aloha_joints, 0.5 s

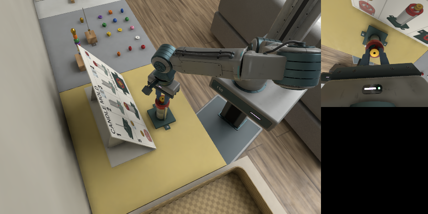R joints -35 51 -82 116 55 69 99, 463 -162 147, -1 0 -100, 18 -98 -1, 27. Torso joints 495. Camera 824 162 873, -38 -35 -85, -72 69 4
[-0.611, 0.889, -1.427, 2.017, 0.968, 1.196, 1.728, 0.24, 0.495]

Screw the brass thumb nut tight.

[-0.620, 0.978, -1.495, 2.017, 1.046, 1.275, 2.147, 0.14, 0.496]
